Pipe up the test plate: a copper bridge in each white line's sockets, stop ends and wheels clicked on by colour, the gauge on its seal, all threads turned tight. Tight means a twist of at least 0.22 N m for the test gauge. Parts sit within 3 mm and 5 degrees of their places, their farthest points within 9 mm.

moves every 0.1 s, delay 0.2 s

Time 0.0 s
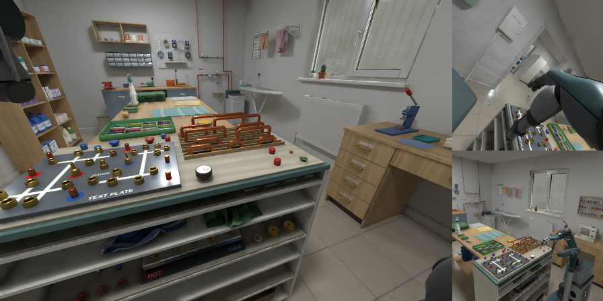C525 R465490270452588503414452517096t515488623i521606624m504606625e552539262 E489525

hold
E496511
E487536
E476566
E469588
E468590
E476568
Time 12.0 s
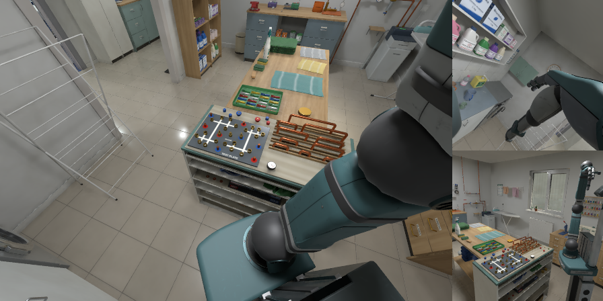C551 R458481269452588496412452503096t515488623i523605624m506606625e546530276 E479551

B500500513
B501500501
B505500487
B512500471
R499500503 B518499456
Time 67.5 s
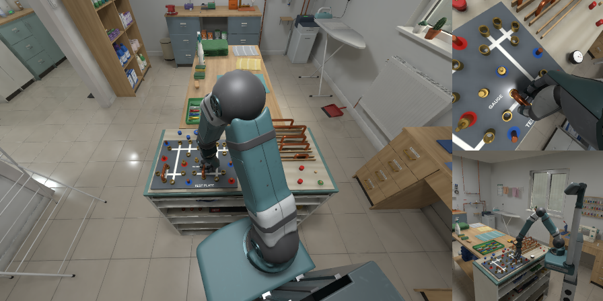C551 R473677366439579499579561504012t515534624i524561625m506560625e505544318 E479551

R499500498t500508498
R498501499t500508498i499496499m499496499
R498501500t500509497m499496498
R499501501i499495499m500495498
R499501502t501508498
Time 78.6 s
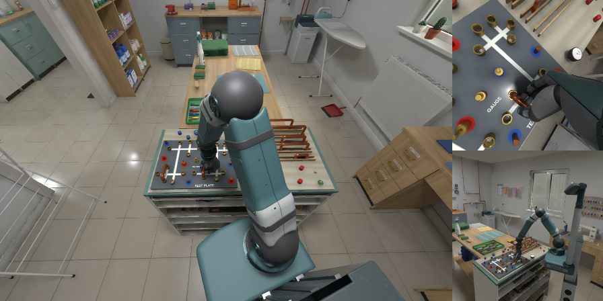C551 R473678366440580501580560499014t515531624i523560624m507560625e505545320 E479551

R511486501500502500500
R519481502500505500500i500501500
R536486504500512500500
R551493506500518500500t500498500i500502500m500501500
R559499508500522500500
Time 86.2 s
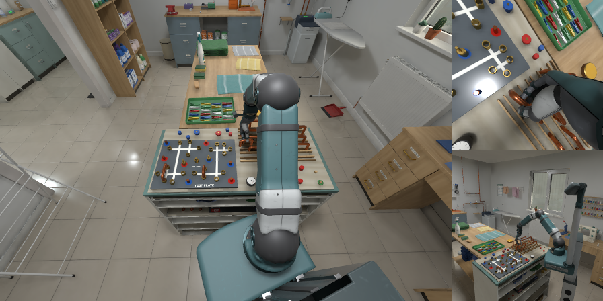C551 R525663402518580442477560576012t515532624i524559625m507559625e529555337 E479551

R465502502500463500500t500509498i499496499m499495498
R466503502500463500500t500507498
R467505501500464500500
R469507501500464500500t500506499i500497499m500496499
R474508501500466500500t500505499m500497499
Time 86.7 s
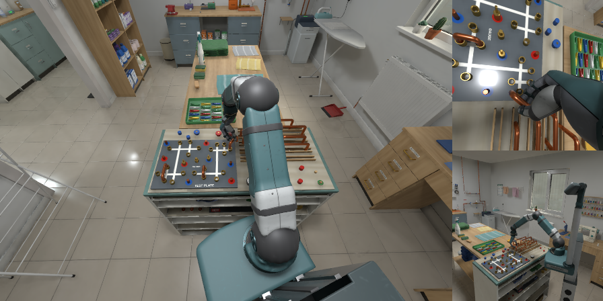C551 R508665404550580466434560544011t515533624i523559625m506559625e518557339 E479551

R480511500500470500500t500504499i500498499
R488513499500477500500t500503499i500499500m500498499
R496512499500484500500
R499509499500491500500t500502499
R500505499500495500500
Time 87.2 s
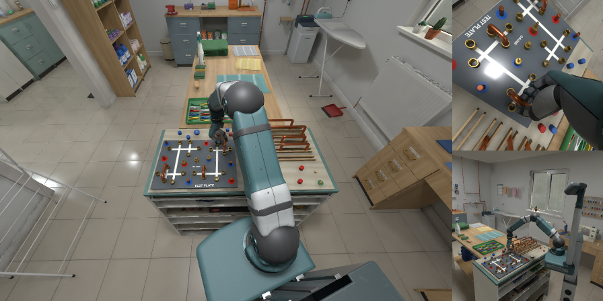C551 R498670406560580496420560504012t514532624i524559626m506559626e510561340 E479551

R500502499
Rt501504499
Rt501506499m500497499
Ri499498499
Ri499497499
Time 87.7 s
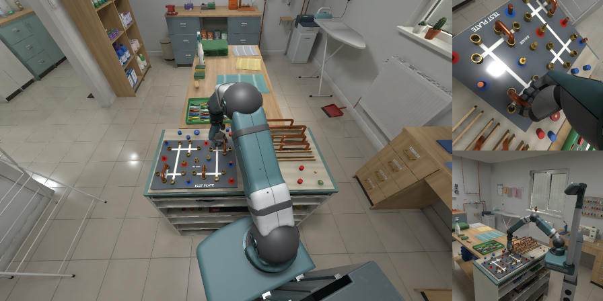C551 R498673405560580500420560499012t515532624i524559626m506559625e510562340 E479551

hold
Rt500503499i500498499
Rm500498499
R500500500t500502499i500499499
R500503501500499500500t500504499i500499500
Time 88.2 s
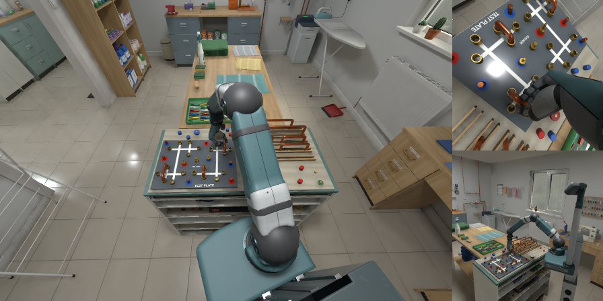C551 R498673405560580500420560499012t515533624i524559625m507559626e510562340 E479551

R500505501500498500500t501507499i499498500m500497499
R500505500t501511497i499496499m499495498
R500504500t501509497i499495498
R500504500t500506498i500496498m500496498
Rt500504499i500497499
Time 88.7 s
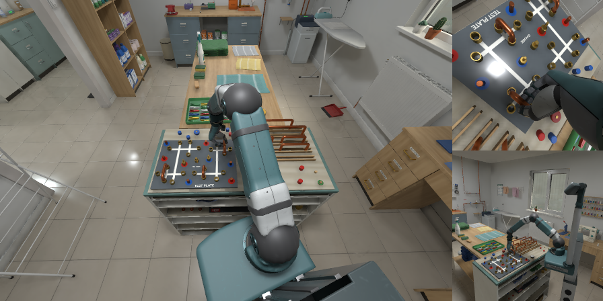C551 R498674406560580501420560497011t515534624i523559626m506559625e509563341 E479551

R500502501t500506499
R499501501t501509497i499496499m499496498
R499501500t501509497
R499500499t500508498i499497499m499496499
R500500498t500508498i499496499m500496499
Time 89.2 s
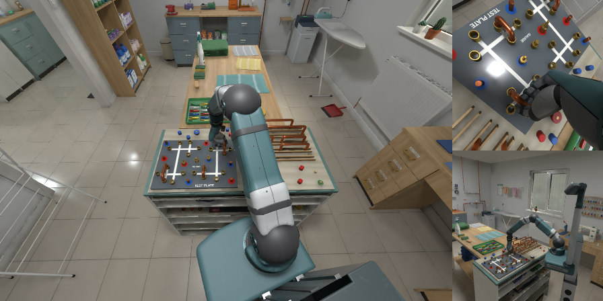C551 R497676406560580501420560497011t515533624i524559625m507559625e509564342 E479551

Rt501511497i499495499m500495498
R501501499t501510497i500496499
R502501500t501508498m500496499
R501501501t501507498i500497499m500497499
R500501502t501506499i499498499m500498499
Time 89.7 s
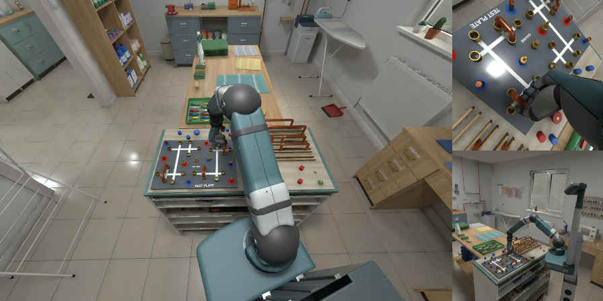C551 R497676406560580501420560498010t515533624i524558625m506558625e509563341 E479551

R498500501t500505499
R498500499t500504499i500499499
R499501498i500499500m500499500
R501501498
R501501499t500507498i500498499m500498499
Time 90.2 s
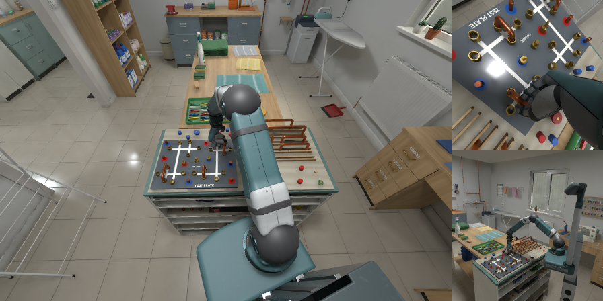C551 R497676406560580501420560497012t515532624i524559625m507558625e509564341 E479551

R501502501t501506499
Rt501505499i500498500
Rt501507498i499497500m499497499
hold
Rt500505498i499498499m500498499
Rt500503499i500499499
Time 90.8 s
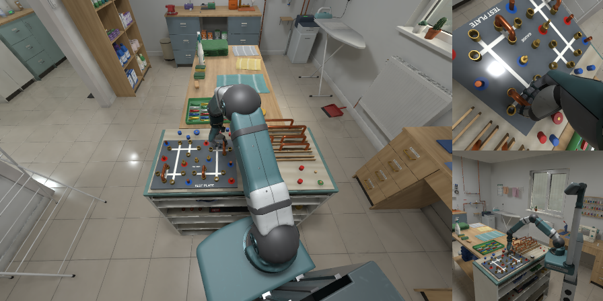C551 R498677406560580501420560497010t515533624i524558625m507558625e509564342 E479551

R500501500m500499500
R501503500t500506499i500498500m500498500
R501504501t501510497i499496499m500496498
R500504501t501509498
R499503500t500504499i500498499m499498499
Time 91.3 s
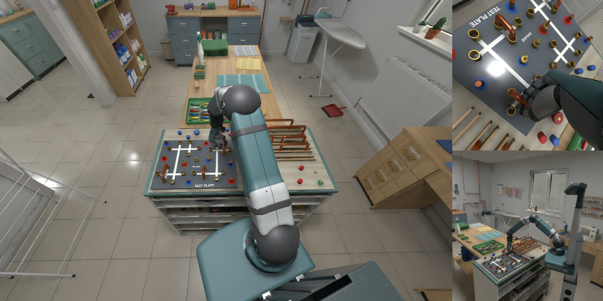C551 R498677406560580501420560497009t515533624i523558625m507558625e509564342 E479551

R499502499t499499501
R500502499t500498501i501501501m500501501
R500503499t500498501
R501503500t500496501i500504501m501505501
Ri500503500m500504501
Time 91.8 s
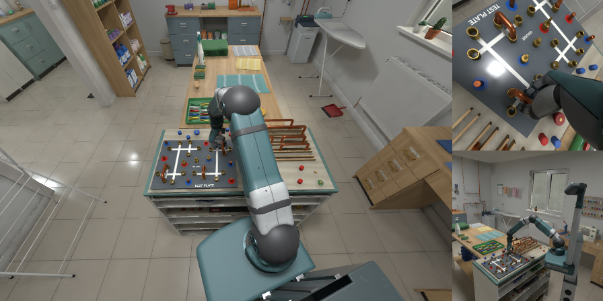C551 R498679406560580501420560497002t515538623i523556624m506555624e509565342 E479551

R500501501
hold
hold
hold
hold
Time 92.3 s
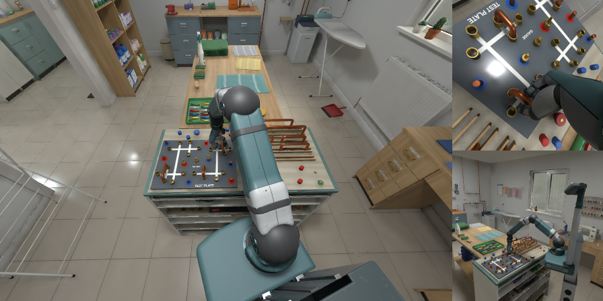C551 R498680406560580501420560497010t515534624i524559625m506559625e509566343 E479551

Rt500493500i500507500m500508500
hold
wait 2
R499499500
R498498500
R498496499
